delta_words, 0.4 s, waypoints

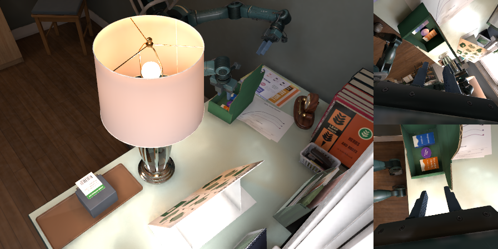R 215 916 994, 19 96 22, 81 -2 -58, 39. L 417 863 1262, -52 62 -59, 22 -57 -79, 34. Base. Camera 1136, 3 75 66, 100 -5 0

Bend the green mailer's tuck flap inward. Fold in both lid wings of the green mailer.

R right 13 near 22 tipaway 3 cw 2 tipright 1 close 4 L right 11 up 3 near 37 tipaway 9 ccw 17 tipleft 25 B500500500
